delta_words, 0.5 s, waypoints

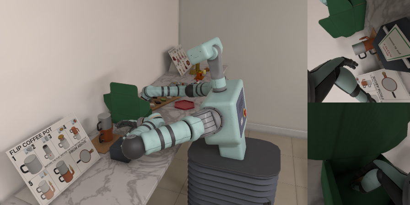R -143 795 1541, 3 96 -27, -100 0 -9, 7, tips 13 29 104, 18 45 105, 4 51 106. L -189 664 1145, -85 45 -26, 35 13 -93, 81, tips 12 13 102, 18 -92 103, 3 -93 104. Base. Camera 832, -1 40 92, 100 3 0

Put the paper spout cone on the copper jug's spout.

R right 19 up 80 away 19 cw 1 close 7t500505498i499499499m500495498 L right 0t500500500i500500499m500500500 B500500500
